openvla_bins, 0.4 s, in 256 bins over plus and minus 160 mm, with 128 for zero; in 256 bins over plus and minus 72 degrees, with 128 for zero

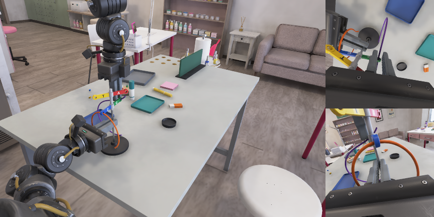R -163 45 726, 56 -39 73, 82 32 -47, 6. L -153 -42 737, -5 87 49, 38 -44 81, 13. Base. Camera 508, 6 -87 -50

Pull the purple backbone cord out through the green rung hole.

128 128 128 128 128 128 0 133 113 122 115 138 113 30 128 128 128
